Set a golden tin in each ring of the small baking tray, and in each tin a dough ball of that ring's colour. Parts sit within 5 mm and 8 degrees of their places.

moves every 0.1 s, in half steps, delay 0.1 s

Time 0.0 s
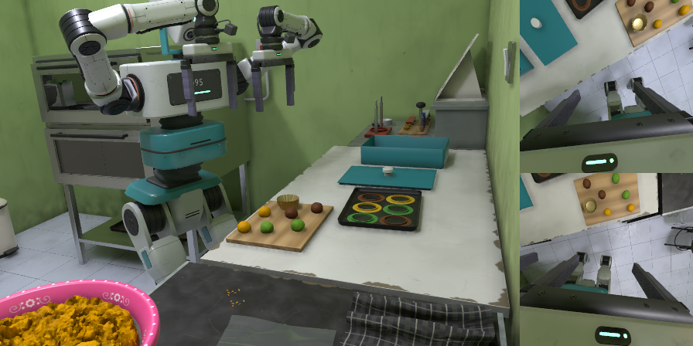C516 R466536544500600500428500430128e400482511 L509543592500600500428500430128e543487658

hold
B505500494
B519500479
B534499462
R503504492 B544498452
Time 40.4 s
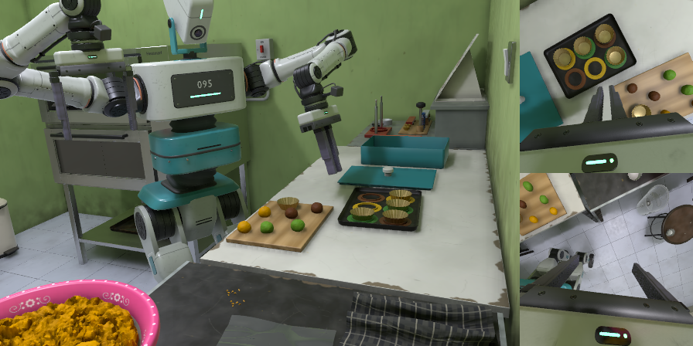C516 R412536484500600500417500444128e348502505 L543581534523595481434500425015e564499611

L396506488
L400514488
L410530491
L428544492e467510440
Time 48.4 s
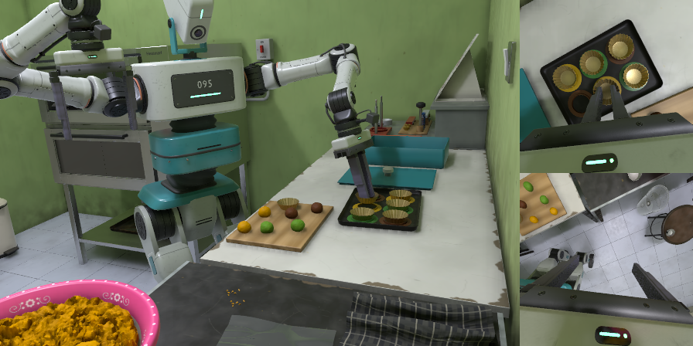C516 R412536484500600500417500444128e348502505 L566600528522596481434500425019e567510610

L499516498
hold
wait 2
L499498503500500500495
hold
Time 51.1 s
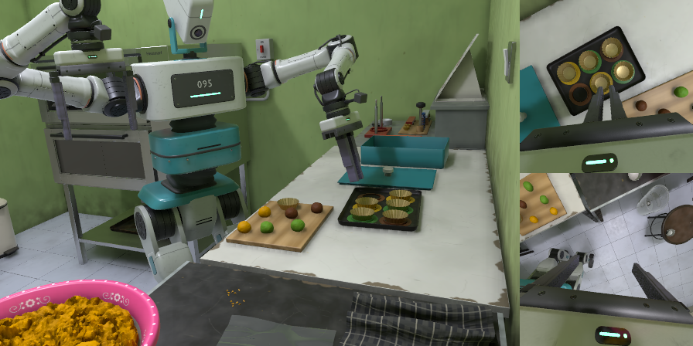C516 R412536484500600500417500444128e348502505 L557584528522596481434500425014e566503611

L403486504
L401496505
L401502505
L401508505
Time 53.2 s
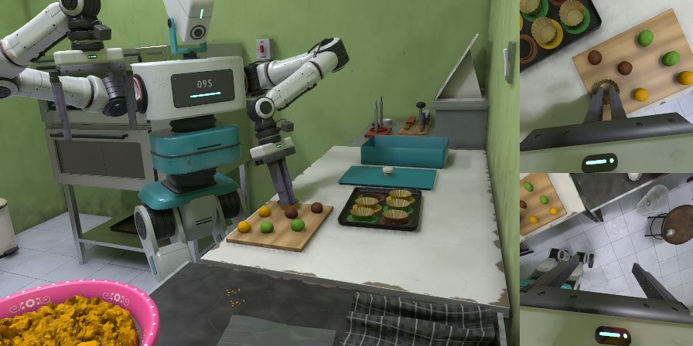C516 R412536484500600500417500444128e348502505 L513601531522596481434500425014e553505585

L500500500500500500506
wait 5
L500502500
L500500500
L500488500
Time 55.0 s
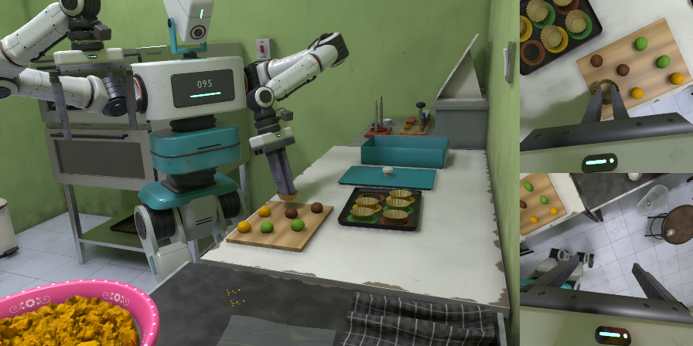C516 R412536484500600500417500444128e348502505 L513594531522596481434500425020e553502587

L514454503e505470524
L541446512
L573452520
L594470525
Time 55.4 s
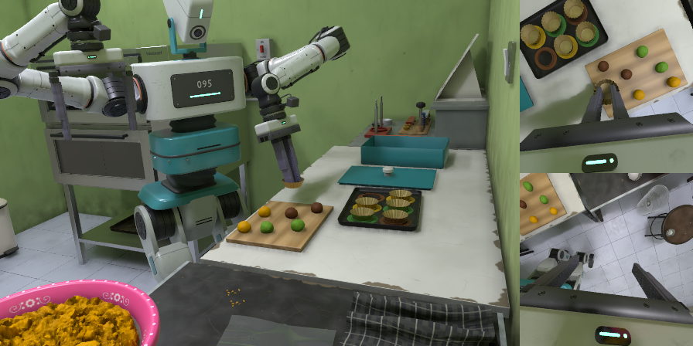C516 R412536484500600500417500444128e348502505 L519584532522596481434500425020e555497592

L601486526
L603494526
L604498527500498500500e527514579
L604502527e521514574
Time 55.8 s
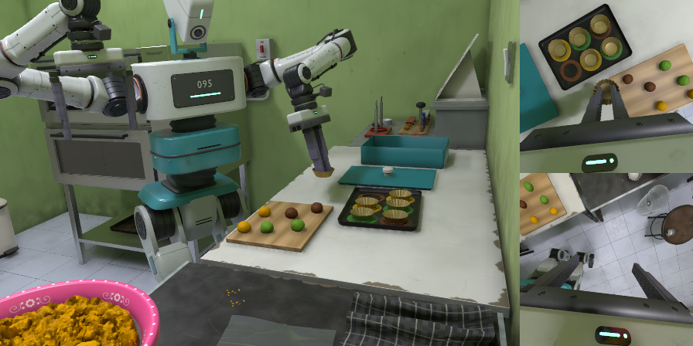C516 R412536484500600500417500444128e348502505 L541581538522596481434500425020e564499611

L604506527
L601518526
L594532525
L574550518
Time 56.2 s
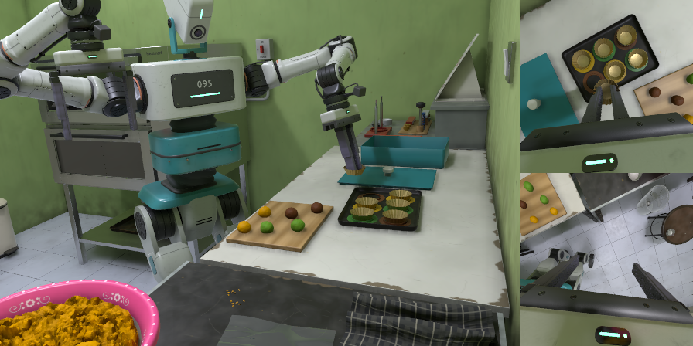C516 R412536484500600500417500444128e348502505 L563584544521596481435499424020e568503626

L550564512
L527566509
L510558504e502514495
L503544501
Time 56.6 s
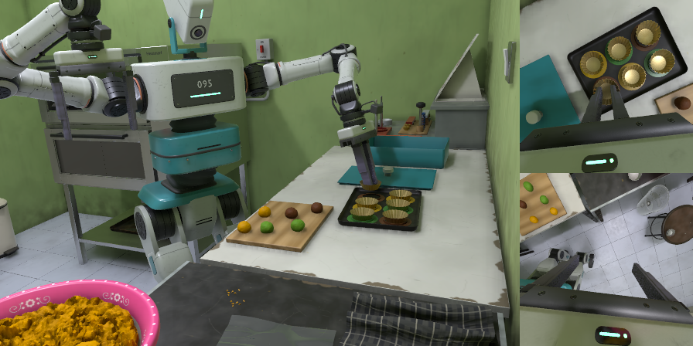C516 R412536484500600500417500444128e348502505 L573597546521596481435500424020e570510630

L499528498
L499514498
L500506500
hold
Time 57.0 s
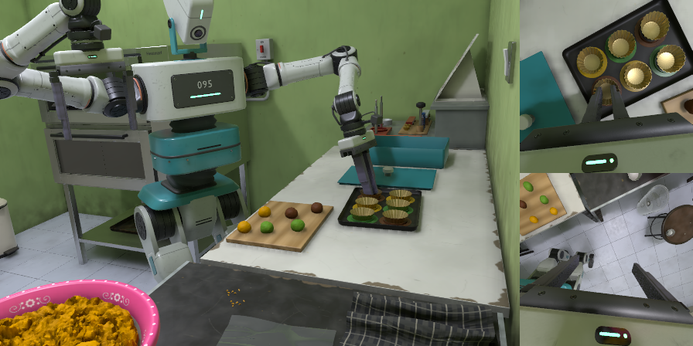C516 R412536484500600500417500444128e348502505 L573603546522596481435500424019e570512628

hold
L498500501500500500495
hold
L500500500
hold
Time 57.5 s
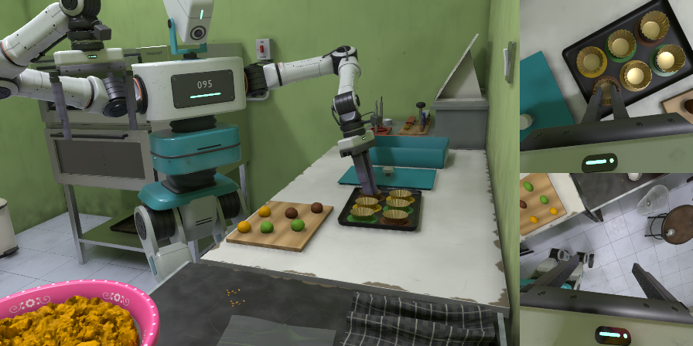C516 R412536484500600500417500444128e348502505 L573603546522596481435500424020e570512628

hold
hold
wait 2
L500488500
L500476500
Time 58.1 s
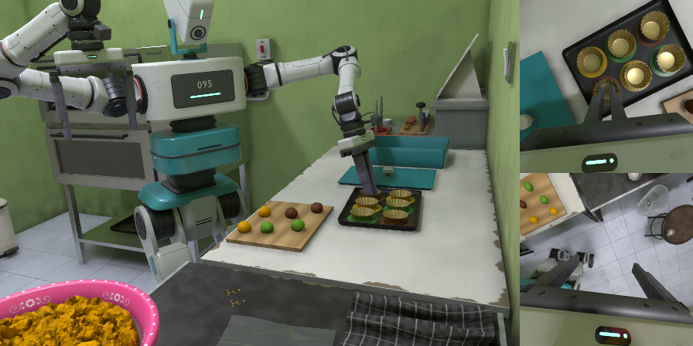C516 R412536484500600500417500444128e348502505 L573603546522596481435500424015e570512628

L500472500
L500478500
L500488500
L500496500
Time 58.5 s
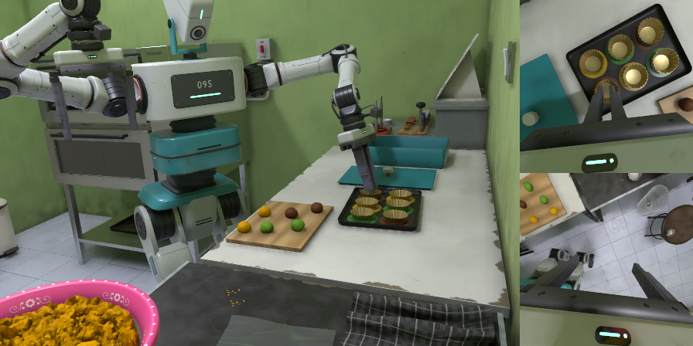C516 R412536484500600500417500444128e348502505 L573598546522596481435500424015e570510630

hold
hold
L499476498500500500526
L494452496
L476438484
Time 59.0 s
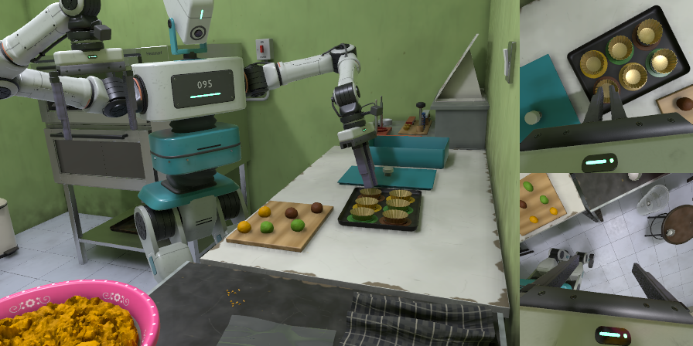C516 R412536484500600500417500444128e348502505 L573595546522596481435500424015e570510630

L454438471
L435452455e488462449
L423472447
L418488445
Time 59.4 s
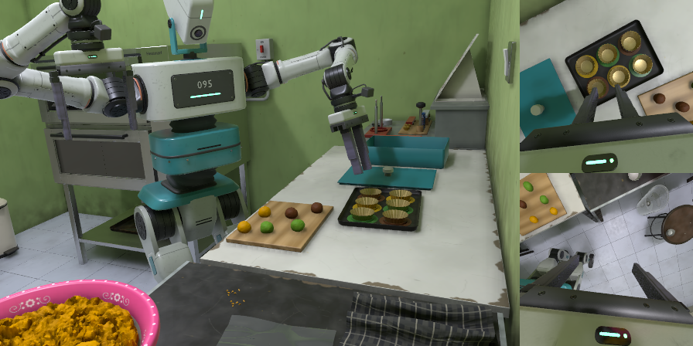C516 R412536484500600500417500444128e348502505 L564583540522596481435500424041e568503624

L416498445
L415504444
L418510445
L424522451e465498423
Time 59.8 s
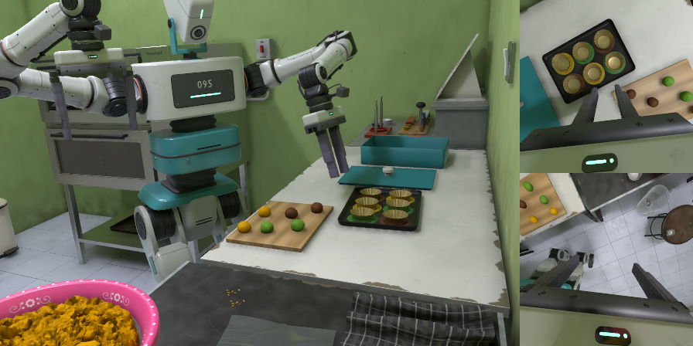C516 R412536484500600500417500444128e348502505 L546582528522596481435500424041e563500606

L436536459
L462544474
L487542490
L497526499
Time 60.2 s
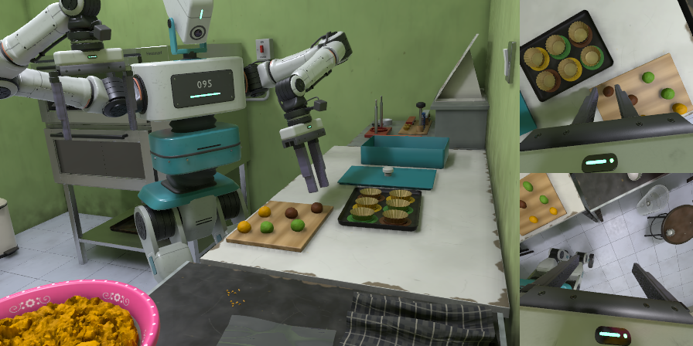C516 R412536483500600500417500444128e348502505 L532589519522596482435501424041e556501592

hold
hold
hold
L501518502
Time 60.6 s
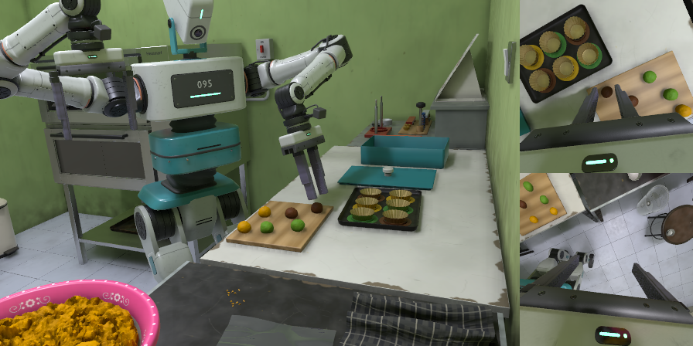C516 R412536484500600500417500444128e348502505 L532592519522596481435500424041e557503591

L501534502
L501534502
L500524500
L500514500
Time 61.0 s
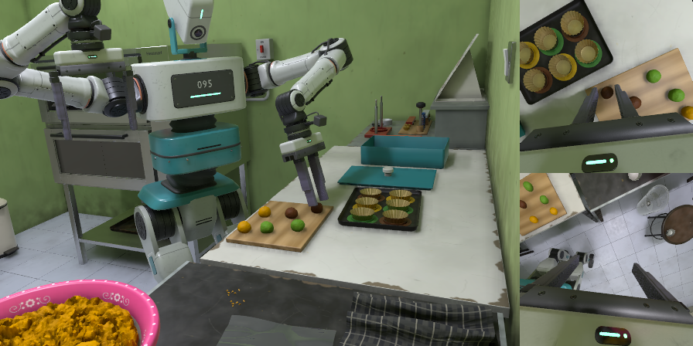C516 R412536484500600500417500444128e348502505 L532597520522596481435500424041e557506590

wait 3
L500500500500500500497
L500500500500500500496
hold
hold
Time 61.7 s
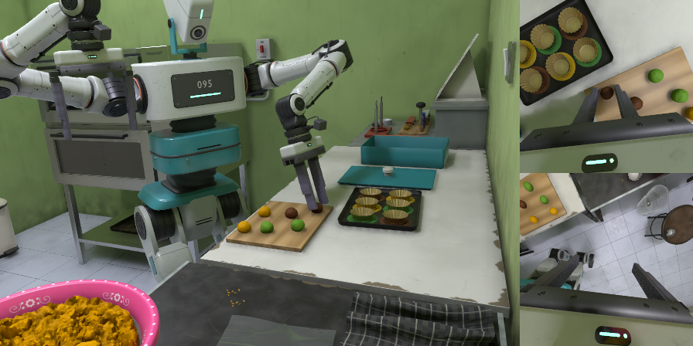C516 R412536484500600500417500444128e348502505 L532599519522596481435500424041e557507590

hold
L500500500500500500497
hold
L500500500500500500497
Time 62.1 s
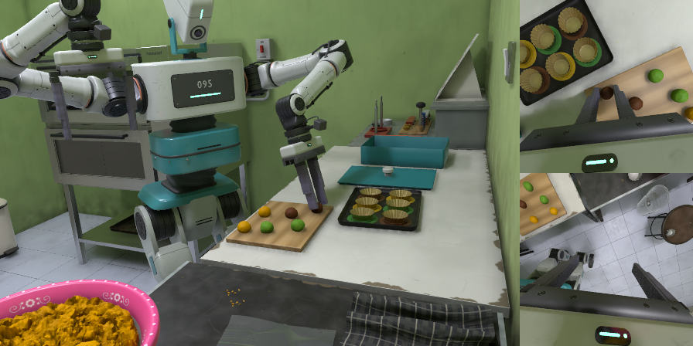C516 R412536484500600500417500444128e348502505 L532599519522596481435500424034e557507590

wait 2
L500500500500500500497
hold
L500500500500500500496
L500500500500500500509
L500500500500500500497
hold
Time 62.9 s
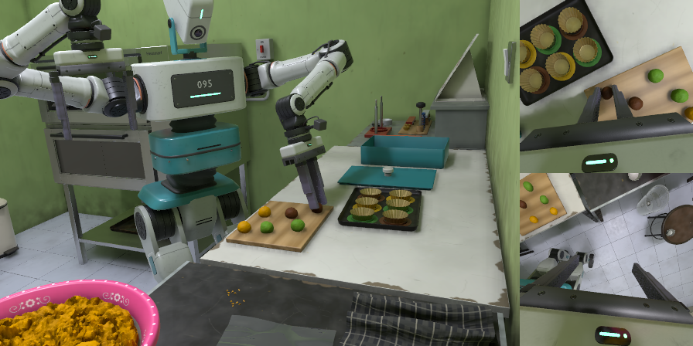C516 R412536484500600500417500444128e348502505 L532599519522596481435500424027e557507590

hold
L500500500500500500496
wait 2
L500484500
L500470500500500500496
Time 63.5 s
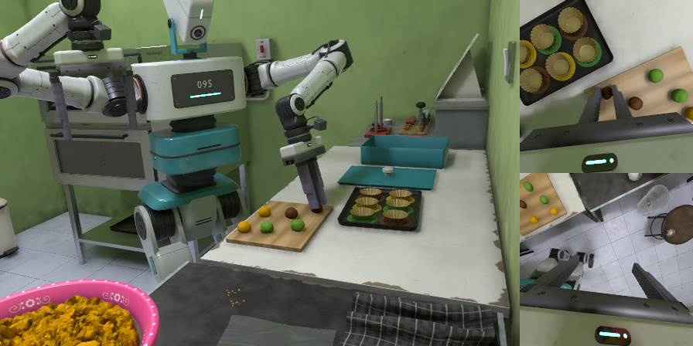C516 R412536484500600500417500444128e348502505 L532599519522596481435500424026e557507590

L500466500500500500509
L500470500
L500482500500500500497
L500494500500500500509
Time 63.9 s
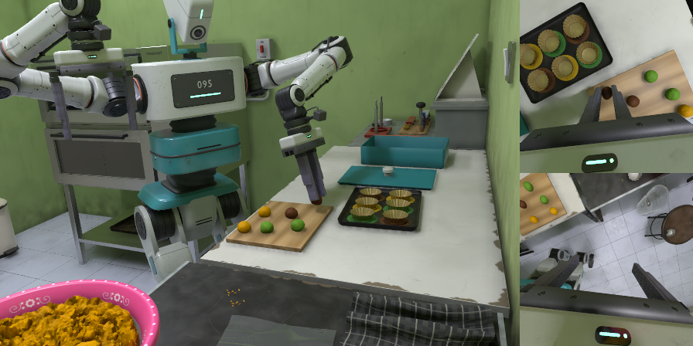C516 R412536484500600500417500444128e348502505 L532593520522596481435500424025e557504591

hold
L500500500500500500509
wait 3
L506478498
L515456494
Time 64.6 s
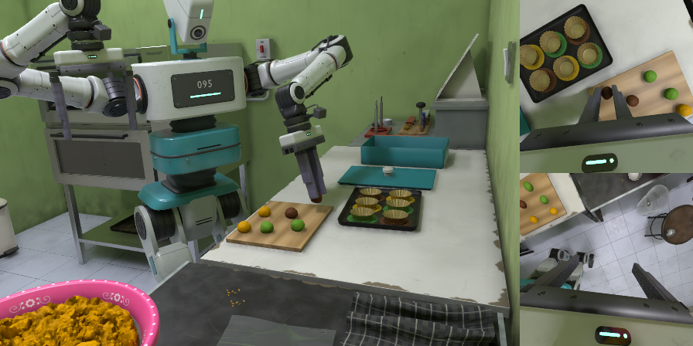C516 R412536484500600500417500444128e348502505 L532592520522596481435500424027e557503592

L541452484e501478514
L569462473
L585476466
L593490463
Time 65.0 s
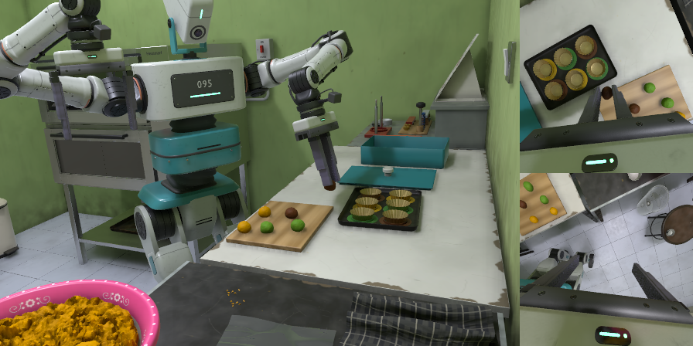C516 R412536484500600500417500444128e348502505 L543582515521596481435500424027e558500595

L595498462499500498500
L593502463
L591512464
L587524465
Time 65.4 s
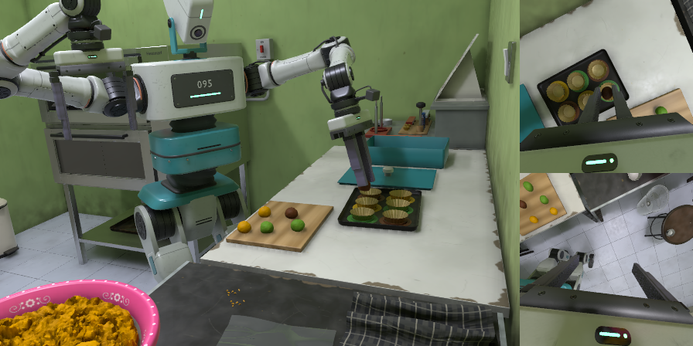C516 R412536484500600500417500444128e348502505 L563582507521596481435500424027e558504594

L571540472
L549554478
L527556487
L512552493
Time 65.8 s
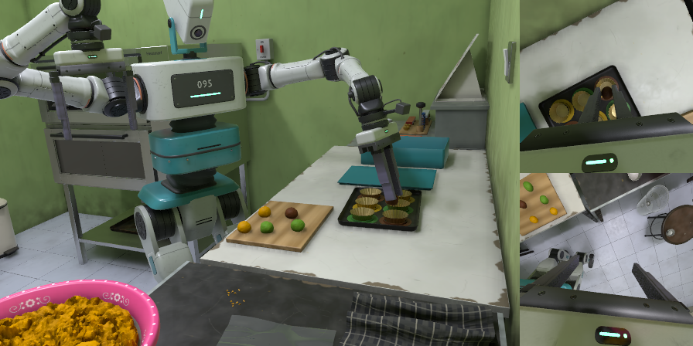C516 R412536484500600500417500444128e348502505 L577591502522596481435500424027e557512588

L504540499
L498528501
L498514501
L500504500
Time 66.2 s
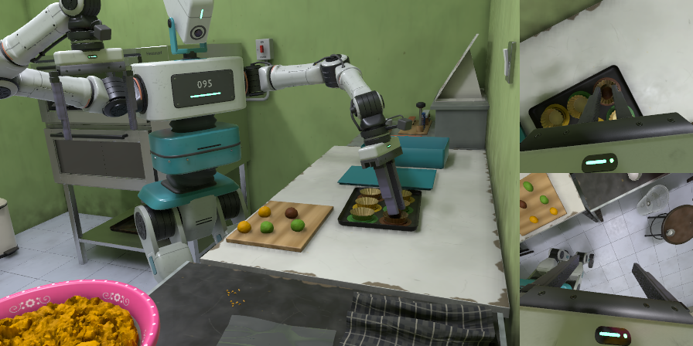C516 R412536484500600500417500444128e348502505 L578599501522596481435500424027e557517587

hold
hold
L498500501500500500514
hold
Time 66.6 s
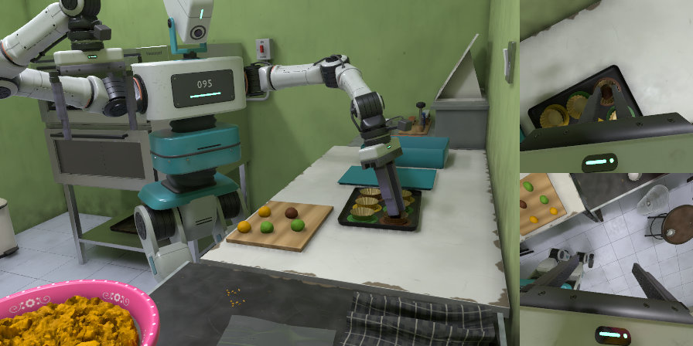C516 R412536484500600500417500444128e348502505 L578599501522596481435500424027e557517587

hold
hold
hold
hold
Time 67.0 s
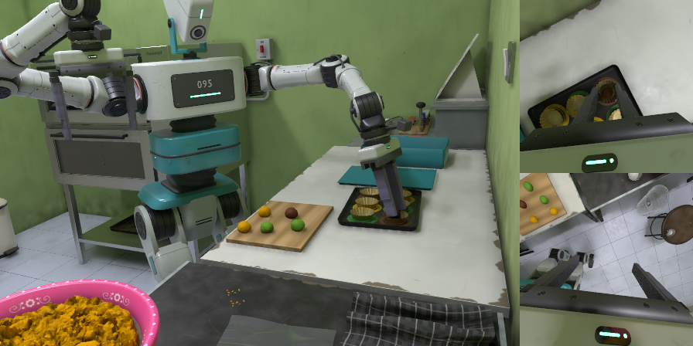C516 R412536484500600500417500444128e348502505 L578599501522596481435500424041e557517587

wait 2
L500474500
L494446500
L471428503e499452509
L446430511
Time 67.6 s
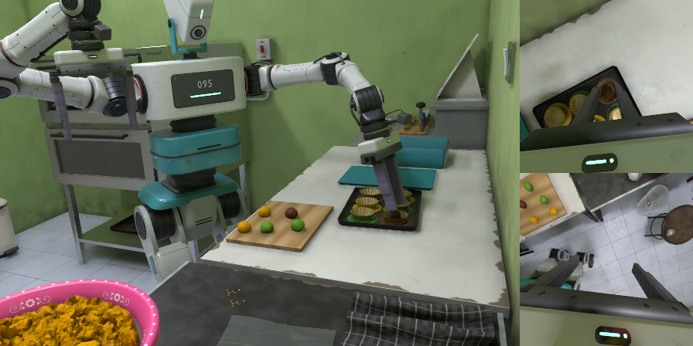C516 R412536484500600500417500444128e348502505 L577594501522596481435500424041e557515588

L422446514
L403468517
L395486518
L393494519
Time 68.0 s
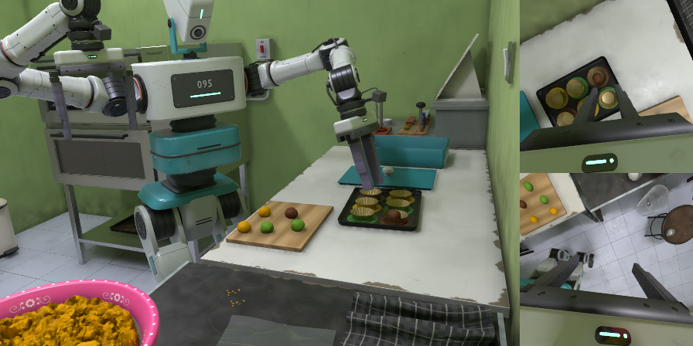C516 R412536484500600500417500444128e348502505 L561582504523595481435500424041e557505590

L393500519
L395500518
L393504519
L395510518
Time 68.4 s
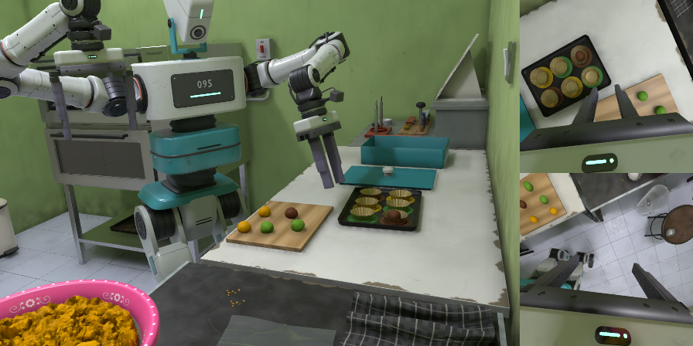C516 R412536484500600500417500444128e348502505 L538581508523595481435500424041e554501588

L403522517e470492467
L417534514
L448544510
L478546504
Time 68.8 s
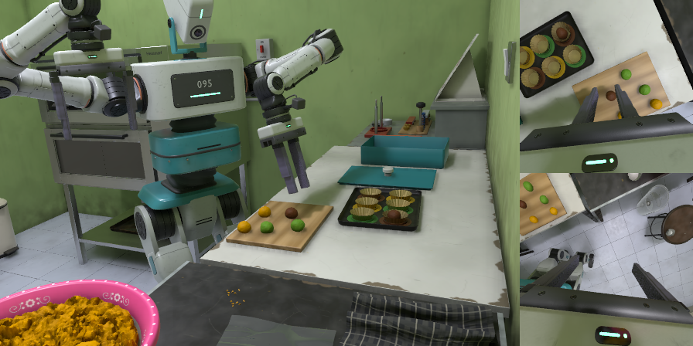C516 R412536484500600500417500444128e348502505 L517585512523595481435500424041e547499581

L494530500
hold
hold
hold
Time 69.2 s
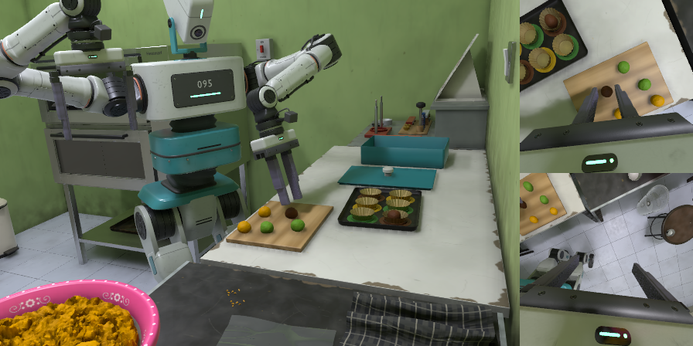C516 R412536484500600500417500444128e348502505 L514592513522596481435500424041e546502579

L501516502
L501534502
L500536500
L502524499
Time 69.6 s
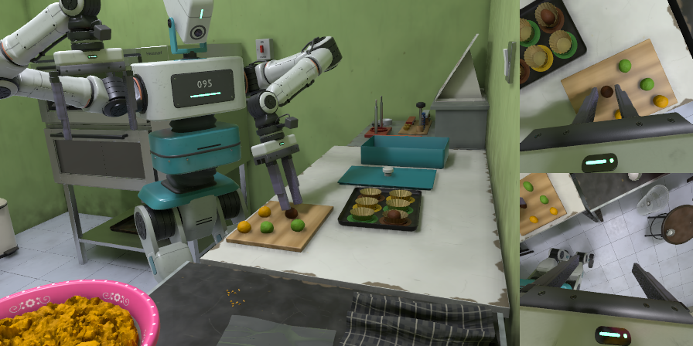C516 R412536484500600500417500444128e348502505 L514597513522596481435500424041e546504578

L500512500
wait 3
L500500500500500500497
hold
hold
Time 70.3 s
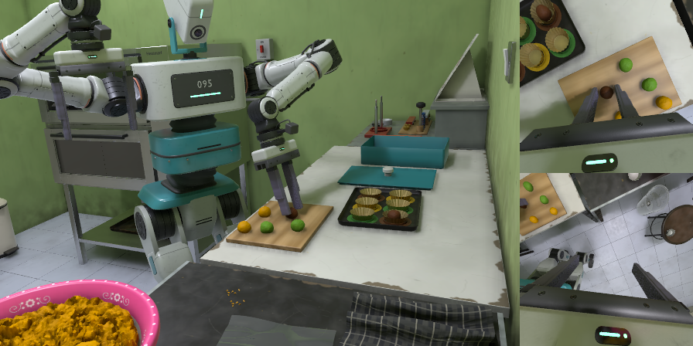C516 R412536484500600500417500444128e348502505 L514599513522596481435500424041e546506577

hold
L500500500500500500497
hold
L500500500500500500497
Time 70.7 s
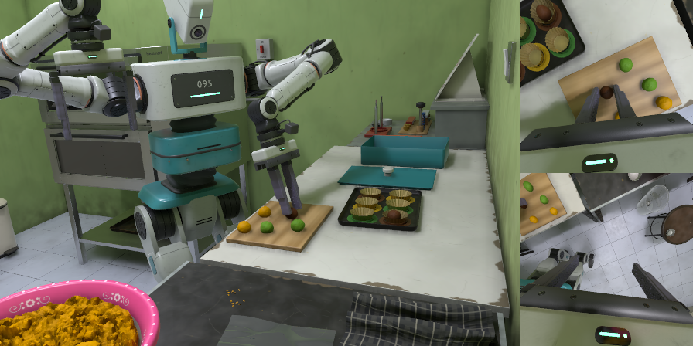C516 R412536484500600500417500444128e348502505 L514599513522596481435500424035e546506577

hold
L500500500500500500497
hold
hold
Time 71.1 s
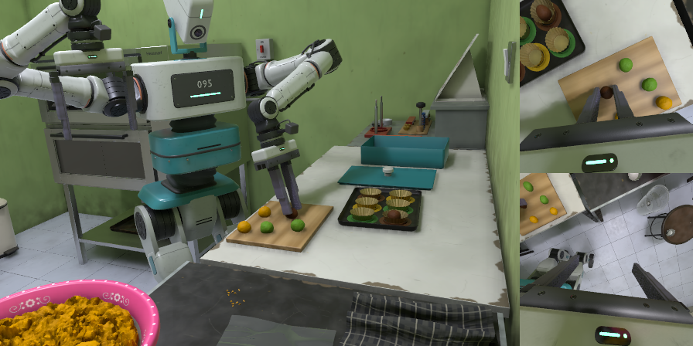C516 R412536484500600500417500444128e348502505 L514599513522596481435500424030e546506577

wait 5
L500492500
L500478500
L500468500
L500468500
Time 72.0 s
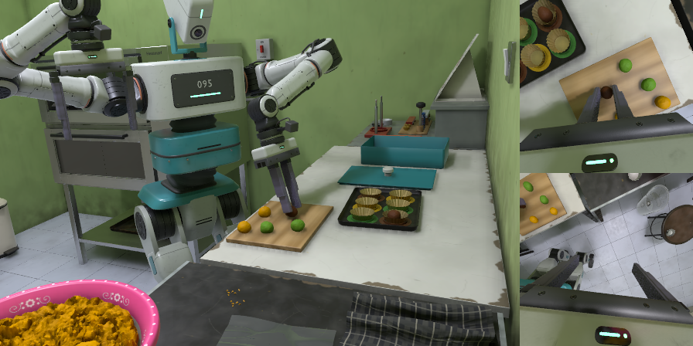C516 R412536484500600500417500444128e348502505 L514597513522596481435500424029e546505578

L500476500
hold
hold
hold
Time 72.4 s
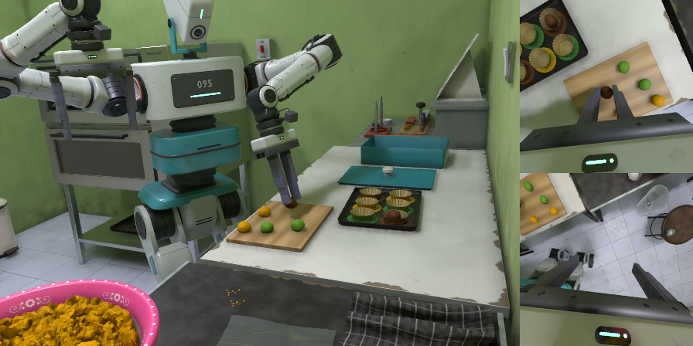C516 R412536484500600500417500444128e348502505 L514592513522596481435500424029e546502579

L508476503
L519452510
L545450525
L573464542e545476568
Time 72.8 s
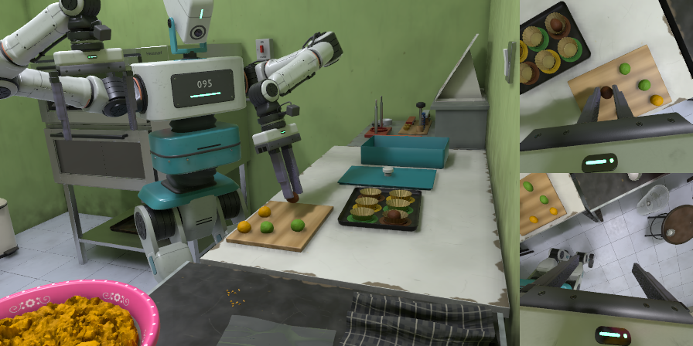C516 R412536483500600500417500444128e348502505 L516587514522596481435500424029e548500581

L589478551
L594490553
L594498553
L594500553
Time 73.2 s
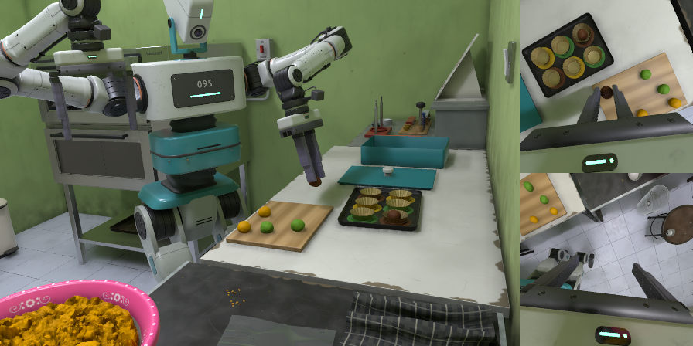C516 R412536484500600500417500444128e348502505 L534581524522596480435500424029e559497598

L594500553
L594502553e526514582
L594508551e520516576
L591518550e516520571
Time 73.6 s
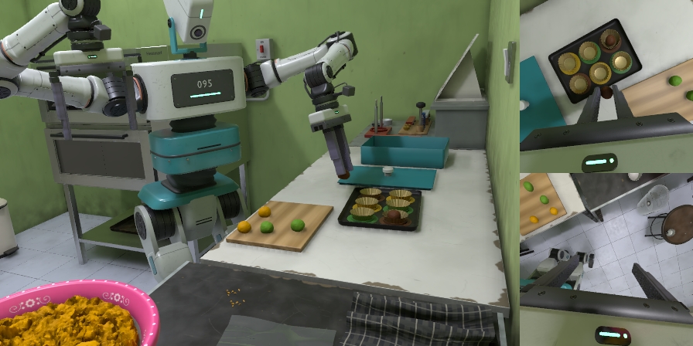C516 R412536484500600500417500444128e348502505 L555582535522596481435500424029e566501617

L578536544
L561550534
L536558520
L516556509
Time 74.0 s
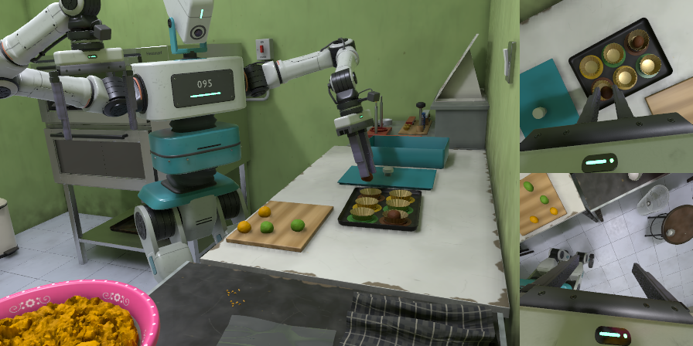C516 R412536484500600500417500444128e348502505 L572589544522596481435500424029e569506629

L503544503
L500530500
L498516501
hold
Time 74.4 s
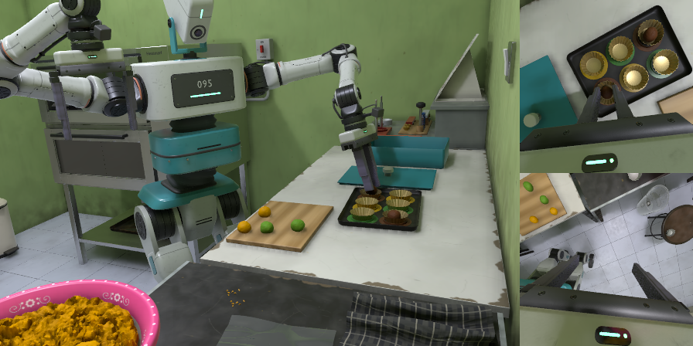C516 R412536484500600500417500444128e348502505 L574599546522596481435500424029e570510629

hold
hold
L500500500500500500512
hold
hold
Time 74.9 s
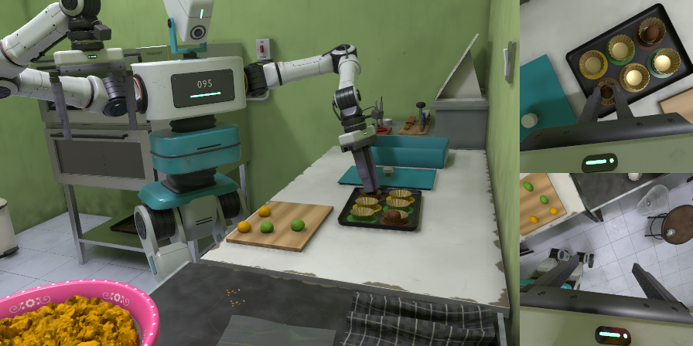C516 R412536484500600500417500444128e348502505 L574599546522596481435500424029e570511629

hold
hold
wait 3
L499474498
L495446493
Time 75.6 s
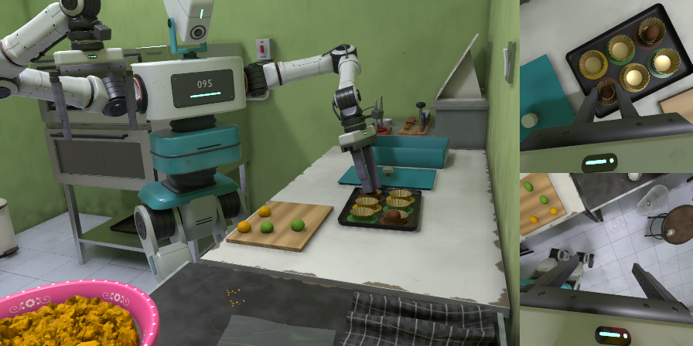C516 R412536484500600500417500444128e348502505 L574599546522596481435500424041e570511629

L478428478e492466486
L458428461e489460461
L440446442e486464437
L427468430e481472419
